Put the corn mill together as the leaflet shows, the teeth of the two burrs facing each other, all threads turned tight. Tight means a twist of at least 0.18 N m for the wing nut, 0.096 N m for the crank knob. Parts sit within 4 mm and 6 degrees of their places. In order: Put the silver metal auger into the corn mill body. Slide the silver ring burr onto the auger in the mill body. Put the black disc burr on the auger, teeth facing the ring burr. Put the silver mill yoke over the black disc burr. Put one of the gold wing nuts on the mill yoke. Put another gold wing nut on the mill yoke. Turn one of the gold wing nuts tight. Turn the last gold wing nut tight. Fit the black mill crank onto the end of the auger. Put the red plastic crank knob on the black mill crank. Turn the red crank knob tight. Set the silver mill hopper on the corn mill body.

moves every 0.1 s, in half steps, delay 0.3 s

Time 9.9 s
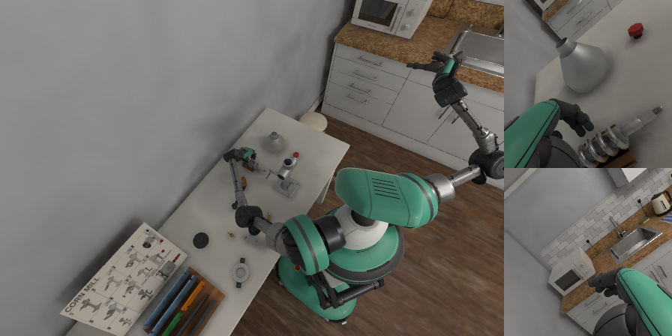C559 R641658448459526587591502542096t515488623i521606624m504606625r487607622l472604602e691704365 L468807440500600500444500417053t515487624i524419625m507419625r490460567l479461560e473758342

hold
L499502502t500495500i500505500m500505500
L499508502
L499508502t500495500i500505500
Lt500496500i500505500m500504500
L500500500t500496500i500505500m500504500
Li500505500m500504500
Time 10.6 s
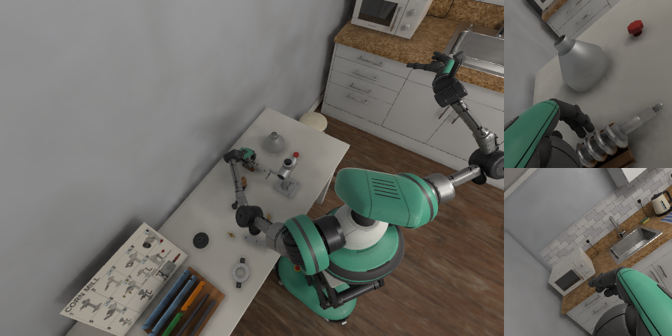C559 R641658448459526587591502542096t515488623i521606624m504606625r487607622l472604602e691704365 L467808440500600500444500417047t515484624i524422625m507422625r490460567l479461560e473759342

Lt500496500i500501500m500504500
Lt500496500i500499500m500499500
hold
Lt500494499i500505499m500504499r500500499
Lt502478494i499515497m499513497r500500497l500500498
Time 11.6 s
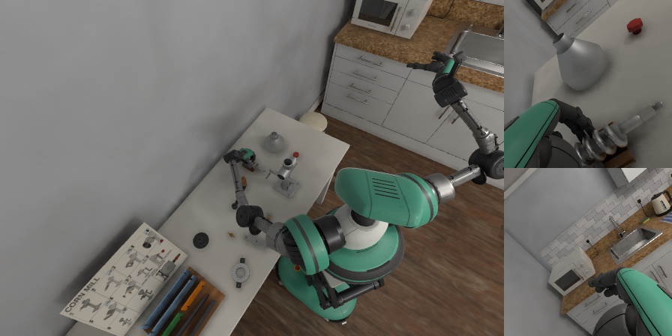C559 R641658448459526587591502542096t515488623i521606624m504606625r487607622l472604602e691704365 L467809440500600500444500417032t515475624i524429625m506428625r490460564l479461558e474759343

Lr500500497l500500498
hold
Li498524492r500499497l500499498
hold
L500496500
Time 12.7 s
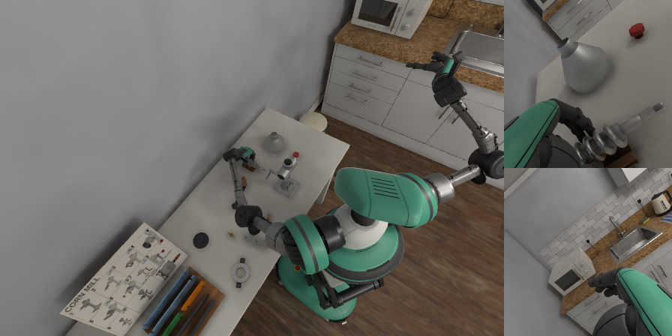C559 R641658449459526587591502542096t515488623i521606624m504606625r487607622l472604602e691704365 L467804440500600500444500417031t515475624i524429626m506429625r490459556l478458551e473758342

L509432482512466497500e475506449
L508432479512466497500
L509432474512466497500
L510432473514466498500
L513430470514466498500
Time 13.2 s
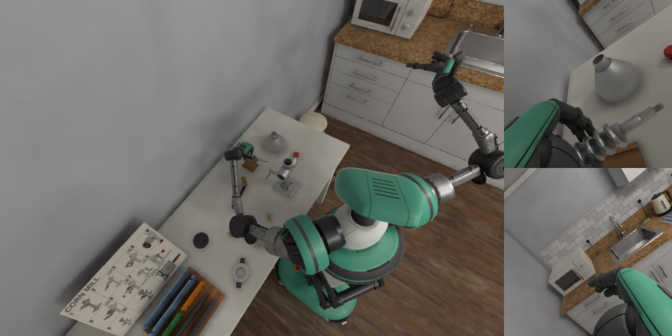C559 R641658449459526587591502542096t515488623i521606624m504606625r487607622l472604602e691704365 L468786438500599510468510406031t515475624i524429626m506429625r490457556l478458551e467760332

L514430468512464497500
L514430468514464495500
L515430469512466497500
L514430468512466497500
L514430468512466497500
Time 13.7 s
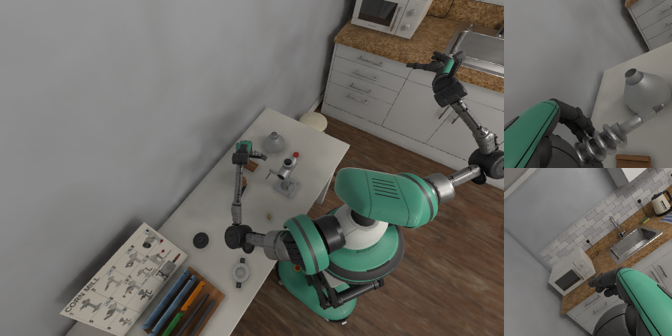C559 R641658449459526587591502542096t515488623i521606624m504606625r487607622l472604602e691705365 L470770431497598521498521402031t515475624i524429626m506429625r490457556l478458551e463761321

L513432470512466497500
L512436474511468498500
L507456483508478499500
hold
hold
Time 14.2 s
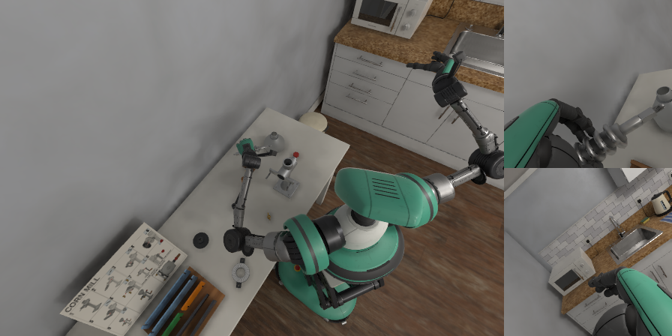C559 R641658449459526587591502542096t515488623i521606624m504606625r487607622l472604602e691704365 L473755425493595530524531408031t515475624i524429625m506429625r490457556l478458551e461760318

hold
B499499503
B496494511
B492486524
B488477538
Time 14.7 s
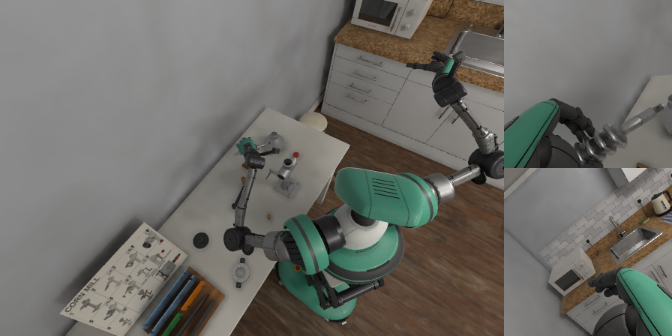C559 R641658449459526587591502542096t515488623i521606624m504606625r487607622l472604602e691704365 L473750423490594532533534412031t515475624i524429625m506429625r490457556l478458551e462760319

B485470550
B482465560
B480461567
B479457573
B478455575
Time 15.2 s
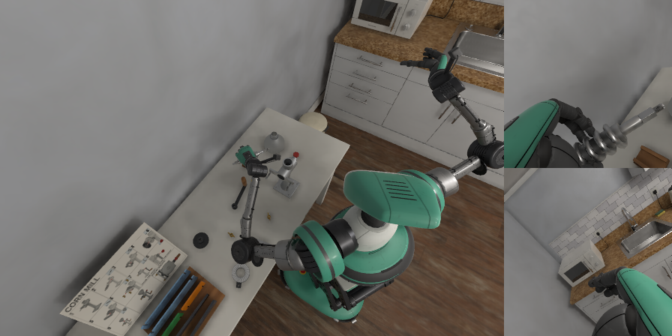C559 R635658454449526582585502552096t515488623i521606624m504606625r487607622l472604602e694704375 L472750409486594531543534416031t515475624i524429625m506429625r490457556l478458551e471760308

B478456576
B479458572
Lt506458481m500521492 B481460567
B483465559
B485471550
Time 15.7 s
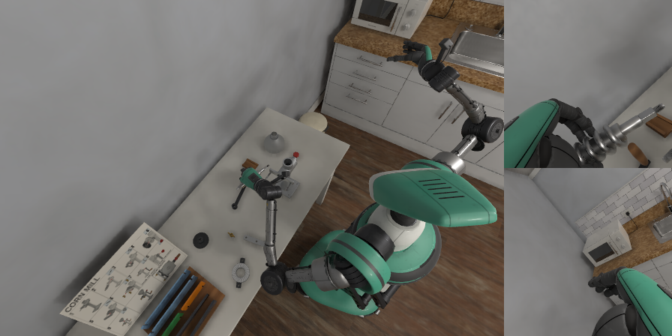C559 R624658463432526568571502570096t515488623i521606624m504606625r487607622l472604602e699704402 L475750382480594527561534428031t515475624i524429625m506429625r490457556l478458551e499760281

B488478539
B492485526
B496493512
hold
hold
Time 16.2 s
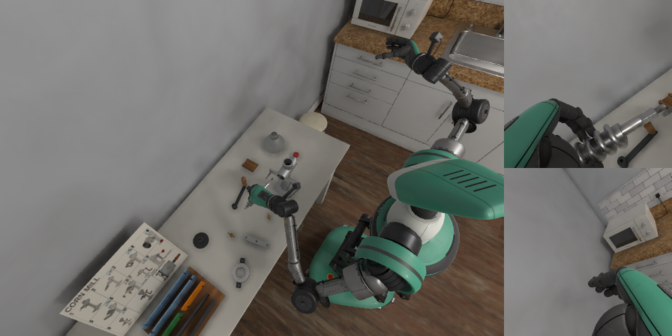C559 R612658470419526553555502584096t515488623i521606624m504606625r487607622l472604602e698704424 L483750360474594522574534442031t515475624i524429625m508429625r490457556l478458551e526760266

hold
hold
hold
hold
hold
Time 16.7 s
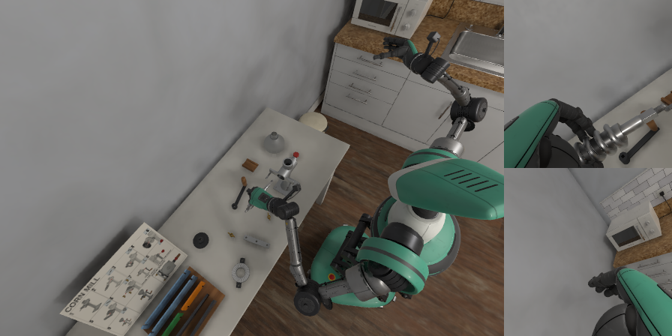C559 R610658470418526552554502584096t515488623i521606624m504606625r487607622l472604602e698705427 L483750359474594522575534443031t515475624i524429625m508429625r490457556l478458551e529760265

hold
L505510496500498500500t507458480
L510528493
L509550492500496500500
L504560495500494500500
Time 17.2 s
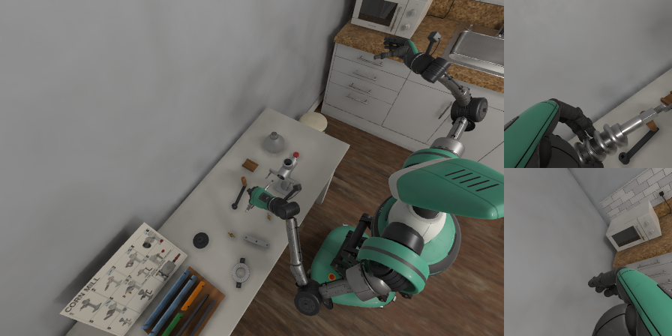C559 R611658470418526552554502584096t515488623i521606624m504606625r487607622l472604602e698704427 L483750359474594522575534443031t515475624i524429625m508429625r490457556l478458551e529760265

L513556517500494500500
L525542536500494500500
L524520535
hold
hold
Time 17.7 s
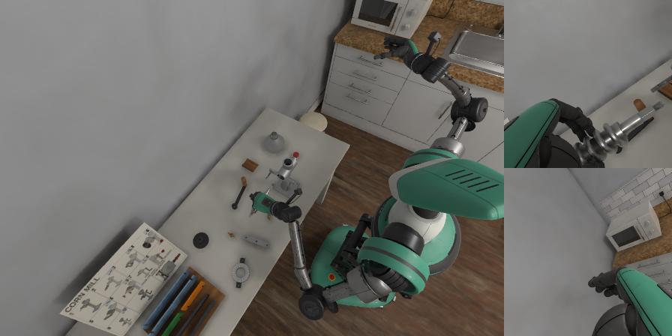C559 R611658470418526552554502584096t515488623i521606624m504606625r487607622l472604602e698705427 L486764360473594521577534446031t517475624i524429625m508429625r490457556l478458551e533765262

hold
hold
hold
L515496514500502500500
L528496526498502499500
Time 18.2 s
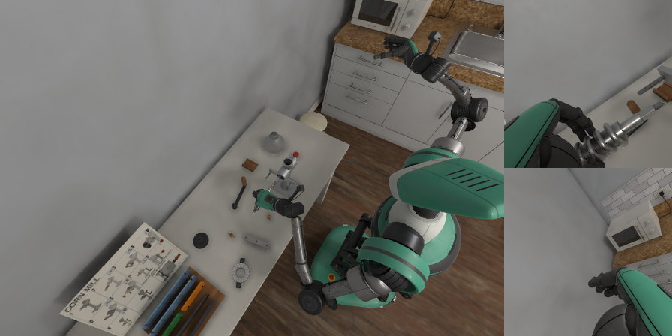C559 R611658470418526552554502584096t515488623i521606624m504606625r487607622l472604602e698704427 L488766363473594520578534447031t517475624i524429625m508429625r490457556l478458551e534767265

L538496536497504498500
L539496541
L539494544498502499500
L537496545
L534494545
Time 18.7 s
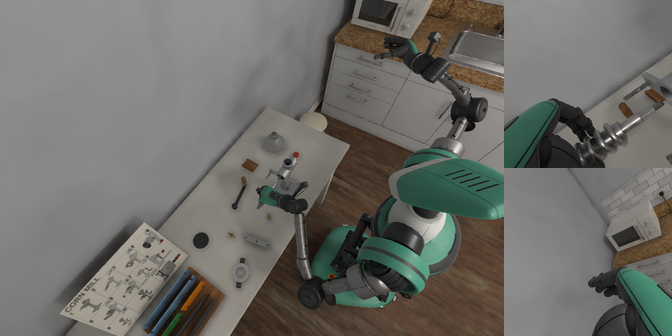C559 R611658470418526552554502584096t515488623i521606624m504606625r487607622l472604602e698704427 L493766368474595519577532445031t517475624i524429625m508429625r490457556l478458551e533768269

L533496542
L523494527t504458480
hold
hold
hold
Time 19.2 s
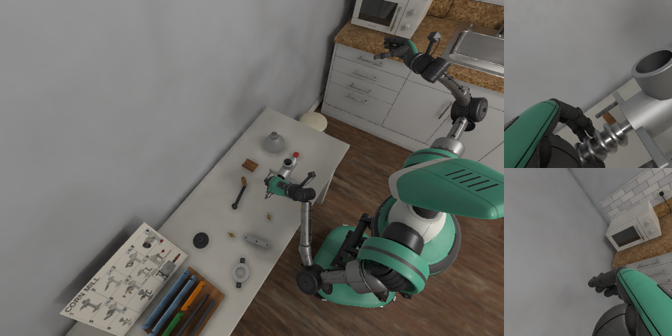C559 R611658470418526552554502584096t515488623i521606624m504606625r487607622l472604602e698704427 L502766379475595519577531445031t517475624i524429625m508429625r490457556l478458551e534770281

hold
L502494501
L504496505
L506496509
L507496510
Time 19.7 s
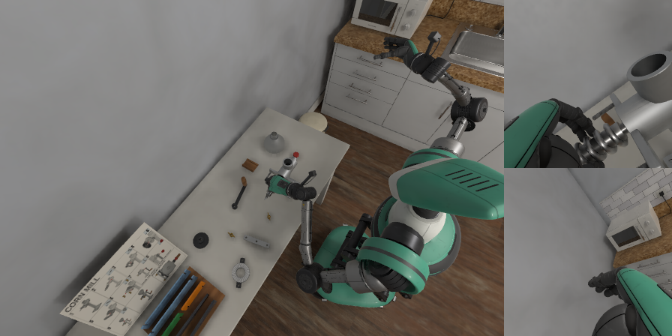C559 R611658470418526552554502584096t515488623i521606624m504606625r487607622l472604602e698704427 L502766379475595519577532445031t517475624i524429625m508429625r490457556l478458551e534770282

L507494510500498500500
L508496509
L508496509
L508496509
L507496510
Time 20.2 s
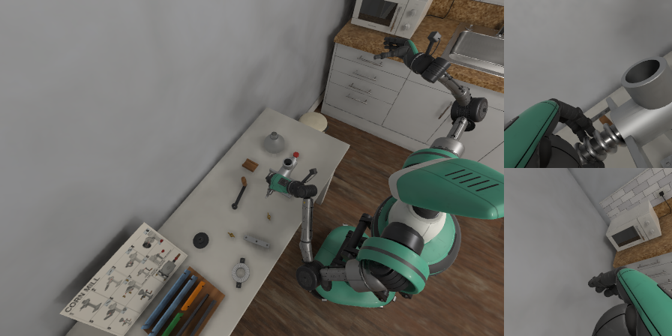C559 R611658470418526552554502584096t515488623i521606624m504606625r487607622l472604602e698704427 L503766381475595519578531445031t516475624i524429625m508429625r490457556l478458551e534770285

L508496509
L508494509
L508494509
L508496509
L508496509
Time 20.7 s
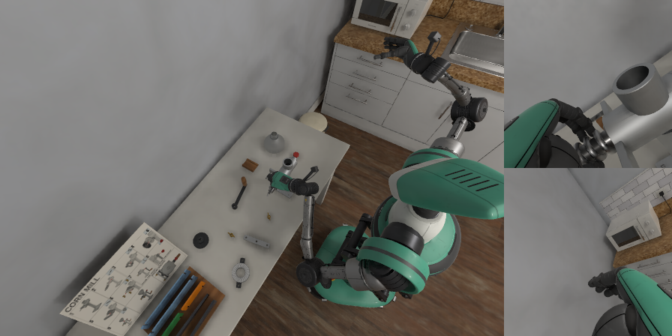C559 R611658470418526552554502584096t515488623i521606624m504606625r487607622l472604602e698704427 L505766384475595519578531445031t516475624i524429625m508429625r490457556l478458551e535770287

L510496510
L510496510
L508496509
L505496506
hold
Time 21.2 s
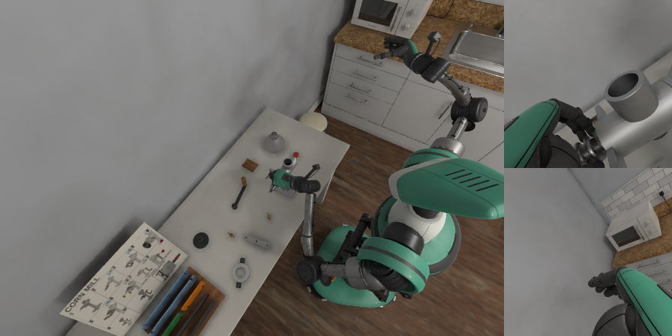C559 R611658470418526552554502584096t515488623i521606624m504606625r487607622l472604602e698704427 L507766387475595519578531445031t516475624i524429625m508429625r490457556l478458551e535770290

hold
L501494498
Le495494496
hold
hold
L501498498t502471490i498515496m498514495
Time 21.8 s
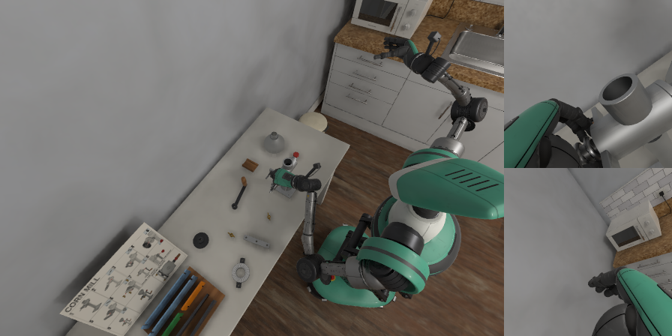C559 R611658470418526552554502584096t515488623i521606624m504606625r487607622l472604602e698704427 L508766388475595519578531445031t516475624i524429625m508429625r490457556l478458551e535770292

Lt500493498i499504499m500503499
Lt500501500i500499500m500499500
Lt500501500i500498500m501498500
Lt500501500i500498500m500498500
Lt500501500i500498500m500498500
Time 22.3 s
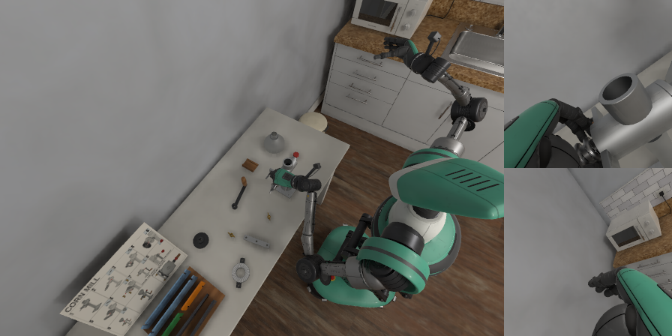C559 R611658470418526552554502584096t515488623i521606624m504606625r487607622l472604602e698705427 L508766388475595519578531445033t516477624i524429626m507429625r490457556l478458551e535770291

Lt500508500i500494500m500494500r500501502l500501501
L500502500t500507500i500494500m499493500r500504503l501503503
Lt499505500i500496500m499496500r500501505l501502505
Lt499501500i499500500m499500500r500501504
Lt499500500m500502500r499499505
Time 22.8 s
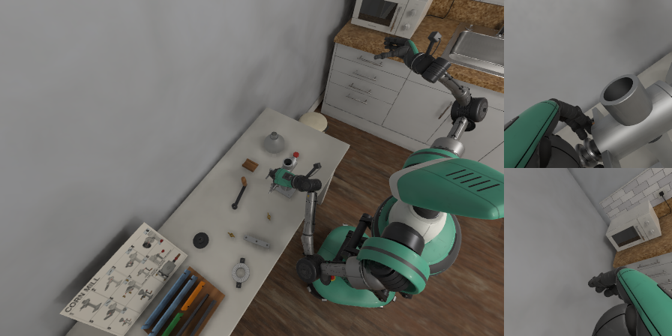C559 R611658470418526552554502584096t515488623i521606624m504606625r487607622l472604602e698705427 L508765388475595519578532445044t516482624i524424626m508423625r490458557l478459551e535770291

Lm500502500r500501505l500499503
L496500495498500499500i500501500
L486500482493502490500t499501500r500500502l500500502
L474498468486502482500r500500501l500500501
L465498459482502477500
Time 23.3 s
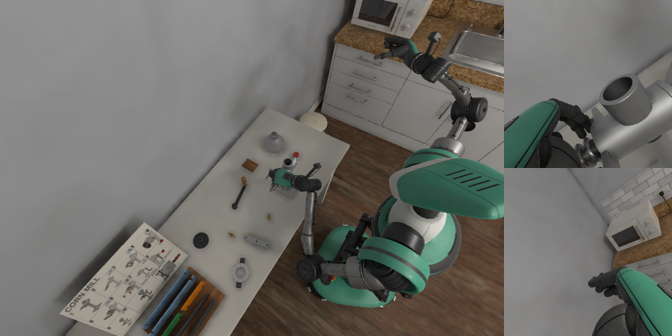C559 R611658470418526552554502584096t515488623i521606624m504606625r487607622l472604602e698705427 L508766388475595519578531445046t515483624i523422626m507422625r490460564l479460557e535770291

L462498457482500474500l500500501
L463498455480500473500
L467498461483502475500
L481500476491502486500l501501501
hold
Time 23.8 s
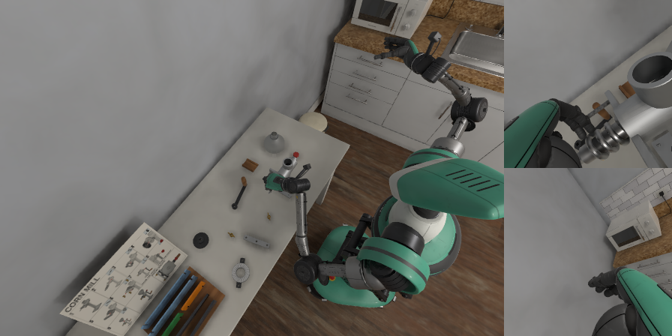C559 R611658470418526552554502584096t515488623i521606624m504606625r487607622l472604602e698705427 L501766379492599506581510442046t515484624i524423626m507423625r490460566l478460559e532766290

hold
hold
Lt500496500i500504500m500504500
Lt500495500i500506500m500505500
Li500506500m500505500
Lt500496500i500506500m500505500
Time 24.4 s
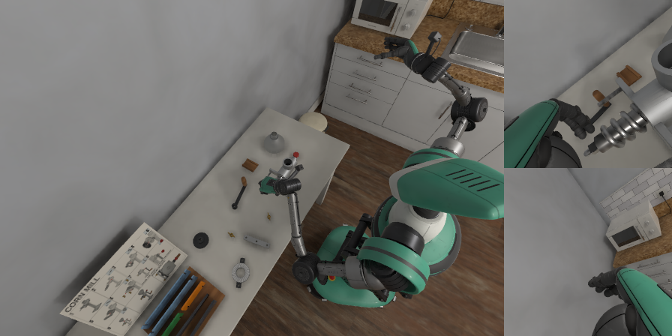C559 R611658470418526552554502584096t515488623i521606624m504606625r487607622l472604602e698705427 L498766374500600500581500441046t515484624i524423626m507423625r490460566l479461560e530764290

Lt500496500i500506500m500505500
Lt500496500i500506500m500505500
L500498500t500495500i500506500m500505500
Lt500495500i500501500m500505500
Lt500495500m500505500
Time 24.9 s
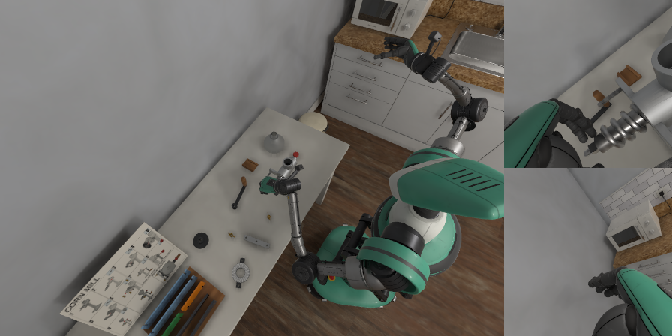C559 R611658470418526552554502584096t515488623i521606624m504606625r487607622l472604602e698705427 L498766374500600500581500441034t515479624i524430626m507429625r490460566l479461560e530764290

Lt500495500m500505500
Lt500495500m500505500
Lt500495500m500505500
Lt500495500m500505500
Lt500495500m500505500
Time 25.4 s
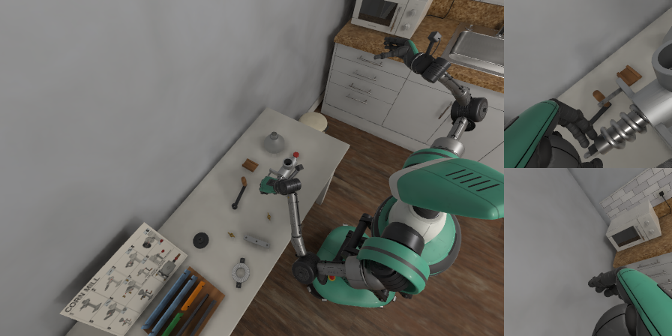C559 R611658470418526552554502584096t515488623i521606624m504606625r487607622l472604602e698705427 L498766374500600500581500441020t515471625i524434626m507438625r490460566l479461560e530764290

Lt500495500m500501500
Lt500498499i500503499m500502499
Lt501493497i500505498m499504497r500500499l500500498
Lt501488495i499508498m499508496r500500497l500500497
Lt501486495l501500497
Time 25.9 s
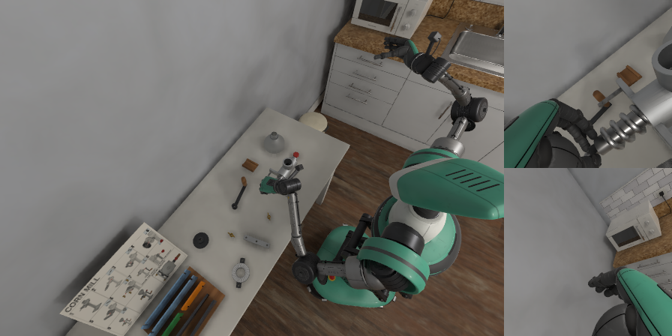C559 R611658470418526552554502584096t515488623i521606624m504606625r487607622l472604602e698705427 L498766374500600500581500441012t515465625i524434626m507442626r490460566l479461560e530764290

Lt501491497i499505499m500505498r500500497l501500497
Lr500500497
Ll500500498
Lr500500497l500500498
hold
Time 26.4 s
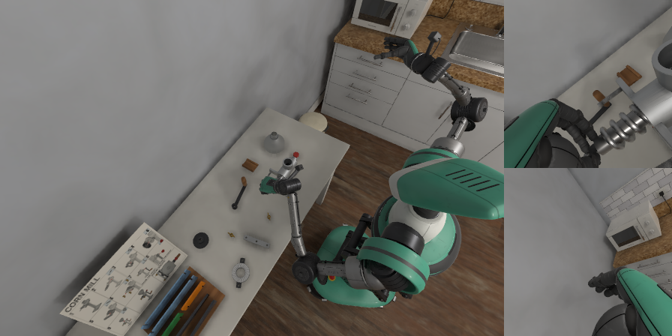C559 R611658470418526552554502584096t515488623i521606624m504606625r487607622l472604602e698705427 L498766374500600500581500441010t515464624i523436625m506444625r490460562l479461556e530764290

Lt500491497i500504499r500500497l500499498
hold
L502498501
Lr499499499l500499499
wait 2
L504492498r500499499l500499499
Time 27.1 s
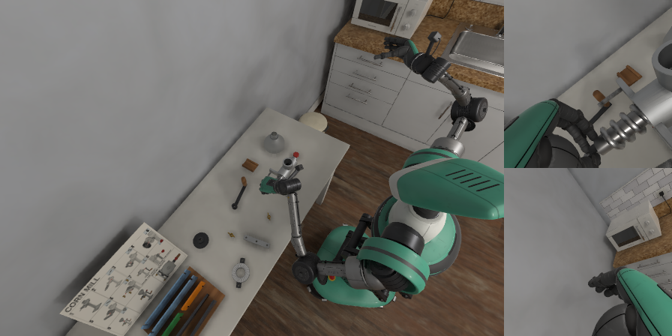C559 R611658470418526552554502584096t515488623i521606624m504606625r487607622l472604602e698705427 L498766374500600500581500441010t515465624i524436625m506444625r491460558l479460553e530764290

L505488496
L502490497498498499500
Li499505499r500498499
L500498500500500500500
hold
hold
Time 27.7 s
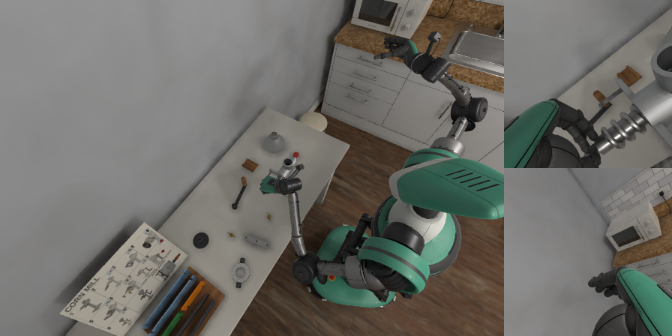C559 R611658470418526552554502584096t515488623i521606624m504606625r487607622l472604602e698705427 L498764374501600500581499441010t516464624i524436625m506444625r490459556l478458551e530763291

L504498501
L506496505
L508496509
L509498512t500489497i499506498
L509498512t500487496i499507498m500506498
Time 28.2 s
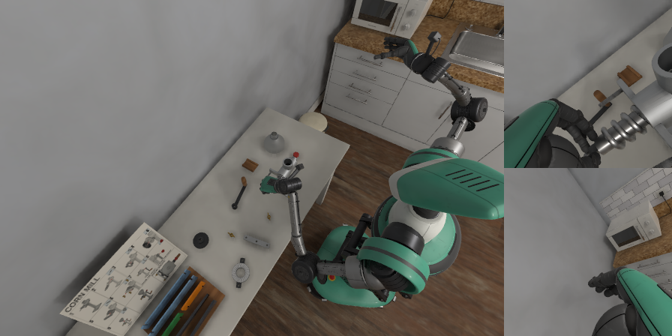C559 R611658470418526552554502584096t515488623i521606624m504606625r487607622l472604602e698705427 L498764374501600500581499441009t516464624i523436626m506444625r490457556l478458551e530763291

L510498510
L508498509m499507497
L508500509
L507498510
L510498510
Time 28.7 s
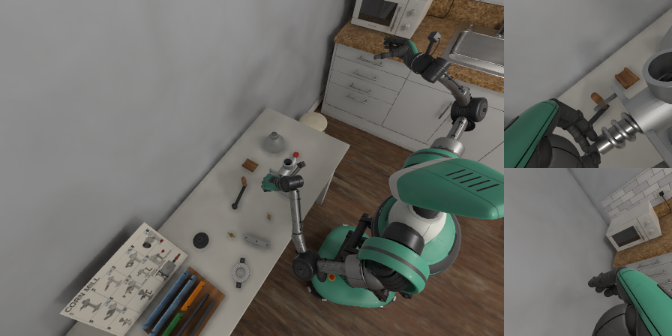C559 R611658470418526552554502584096t515488623i521606624m504606625r487607622l472604602e698705427 L500764377501600500581499441009t516463624i523436625m507444626r490457556l478458551e530763293

L512498511
L512500511
L510500513
L512500514
L512498511
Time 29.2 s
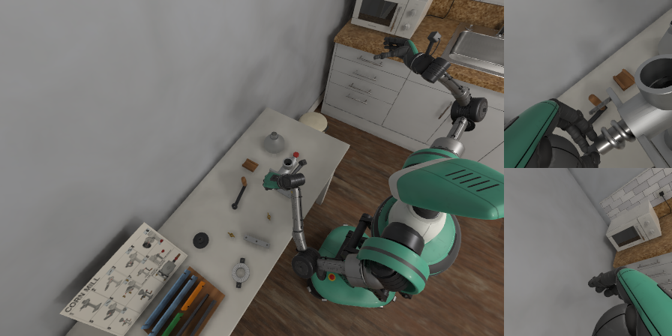C559 R611658470418526552554502584096t515488623i521606624m504606625r487607622l472604602e698705427 L502764379500600500581499442009t515463624i523436625m506444625r490457556l478458551e530763295

L512498511
L512498511t500489497
L513500512
L512500511
L512500511
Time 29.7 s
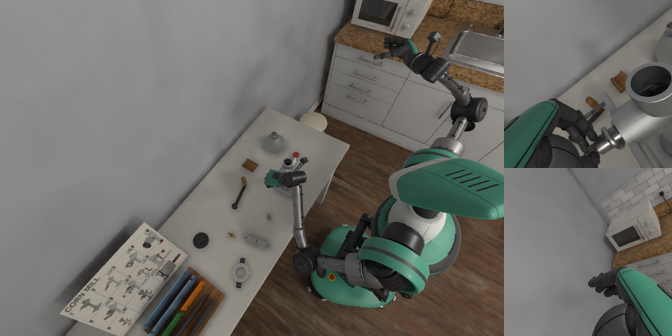C559 R611658470418526552554502584096t515488623i521606624m504606625r487607622l472604602e698705427 L504764382500600500581499442008t515463624i523436625m506443625r490457556l478458551e531763297

L512500511500502500500
L513500512
L513500512
L513500512
L512500511
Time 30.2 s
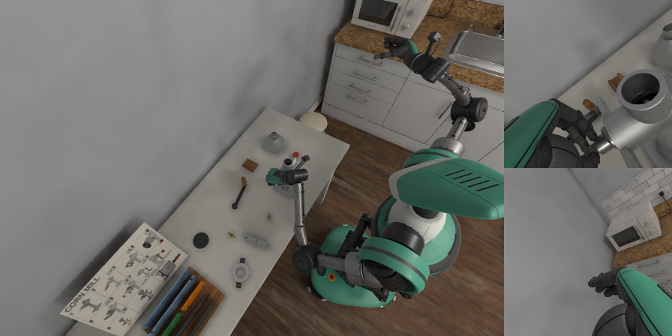C559 R611658470418526552554502584096t515488623i521606624m504606625r487607622l472604602e698705427 L505764384500600500581500442009t515463624i523436625m506443625r490457556l478458551e531763300

L512500511
L513500510
L513500512
L512500511
L511500508
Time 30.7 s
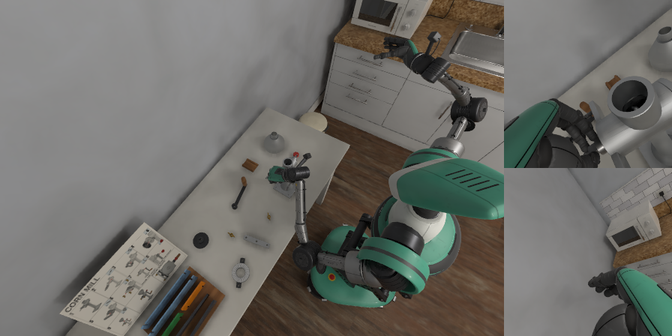C559 R611658470418526552554502584096t515488623i521606624m504606625r487607622l472604602e698705427 L507764387500600500581500441008t515463624i523435626m506443625r490457556l478458551e532762302

Lt499490496
hold
hold
L503498500500500500500
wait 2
L503498500
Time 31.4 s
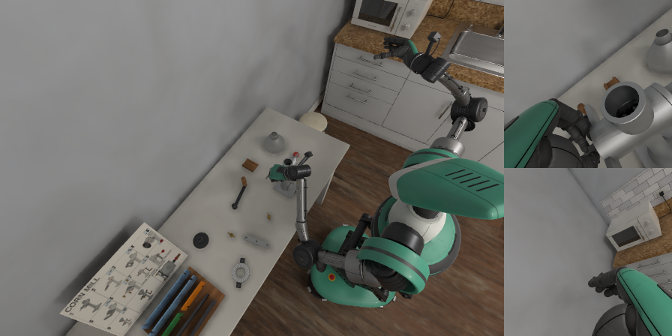C559 R611658470418526552554502584096t515488623i521606624m504606625r487607622l472604602e698705427 L508764388500600500581500442008t515463624i523435626m506443625r490457556l478458551e532762303

Lt499492497i500506498m500506497
Lt500497499i500502499m500502499
Lt500501500i500499500m500499500
Lt500501500i500498500m500499500
Lt500502500i500498500m500498500
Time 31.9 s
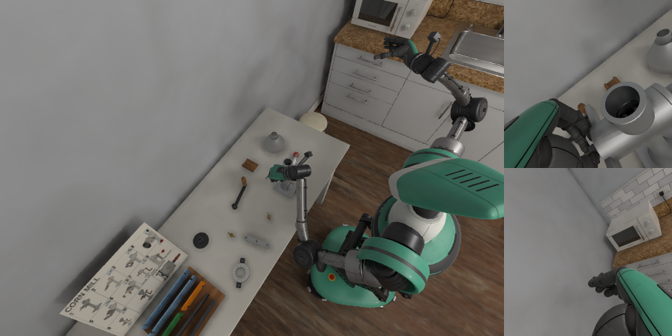C559 R611658470418526552554502584096t515488623i521606624m504606625r487607622l472604602e698705427 L508764388500600500581500442008t515463624i523436625m506443625r490457556l478458551e532762304

Lt500503500i500498500m500498499
Lt500507500i500494500m500493499r500501501l500501501
Lt500513500i500488500m500485499r500501502l500501504
L500500500i501487500m500487500r500502506l500501503
Li501489499m500493500r500501504l501501506
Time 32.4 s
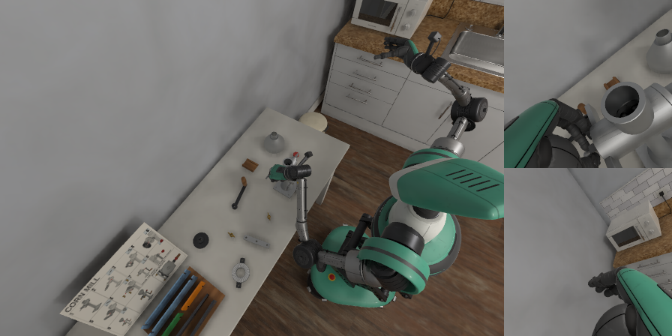C559 R611658470418526552554502584096t515488623i521606624m504606625r487607622l472604602e698705427 L508764388500600500581500442013t515464624i523433625m506440626r490457556l478458551e532762304

Li502493499r500502504l501501504
Lt500502501i502496500m500501500r500502503l501501504
Li502499500r500501503l500500502
hold
Li501501500r500500502l500500501
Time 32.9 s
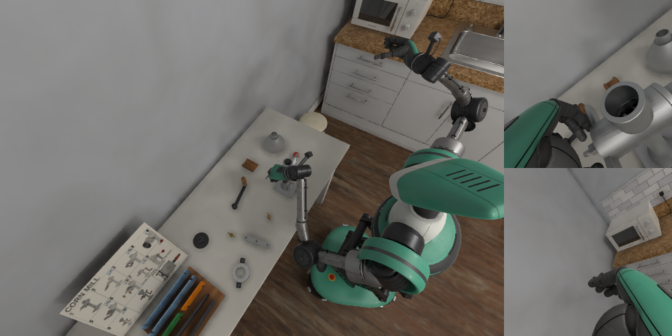C559 R611658470418526552554502584096t515488623i521606624m504606625r487607622l472604602e698705427 L509764388500600500581500442040t515477624i523419625m506426625r490459561l479460557e532762303

Li501502501r500500502
Li500503501
Li500503501r500499501
L499496494500502500500i500504500
L492488484
L481478469500502500500
L467468453i500502500
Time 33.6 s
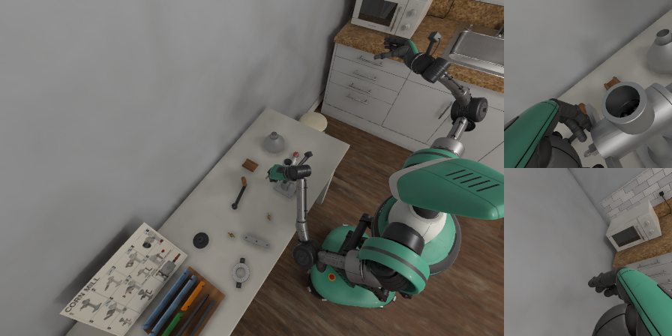C559 R611658470418526552554502584096t515488623i521606624m504606625r487607622l472604602e698705427 L508764388500600500581500442040t515479625i524421626m506427625r490460566l479461560e532762303

L460464443i500502500
L456460438i500503500
L465468449i500503500
L480482473
hold
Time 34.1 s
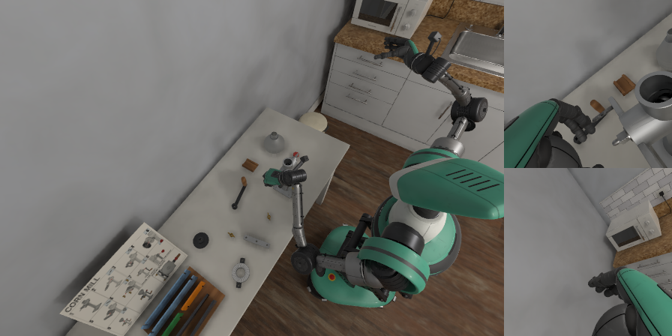C559 R611658470418526552554502584096t515488623i521606624m504606625r487607622l472604602e698705427 L502757379500600500581500441038t515479625i524425626m506427625r490460566l479461560e529761298

hold
hold
hold
hold
hold
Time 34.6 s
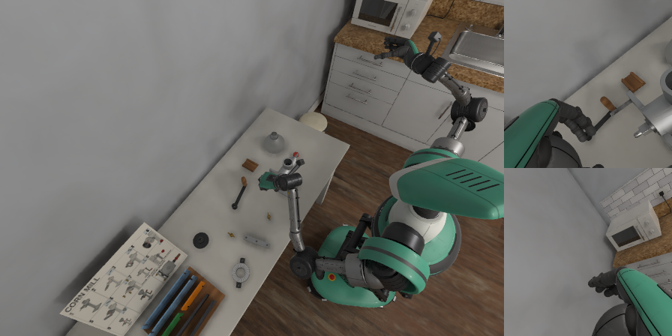C559 R611658470418526552554502584096t515488623i521606624m504606625r487607622l472604602e698705427 L498754374500600500581500441037t515479625i524427625m506427625r490460566l479461560e528759295

L500500500
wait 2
Lt500501500i499499500m500501500
Lt500508501i498491502m500509496
Lt500519501i496479501m499522480
Lt500528499i495472499m500527460
Lt500526497i494477496m501519456
Lt501516497i495487497
Lm501502490
